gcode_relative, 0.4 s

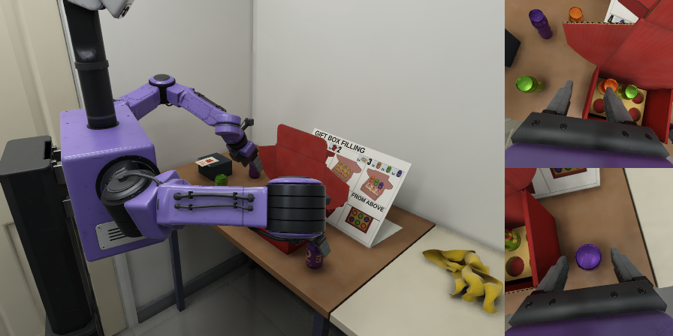R 544 -186 935, 51 9 -85, 18 -98 0, 78. L 519 162 1046, 52 18 -84, 33 -94 0, 58. Base. Camera 10 -817 1565, 42 80 -43, 89 -46 1

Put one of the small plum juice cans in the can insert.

T1 G91 G1 X3.6 Y0.5 Z-6.3 A-0.1 B0.1 C0.0 S40.2
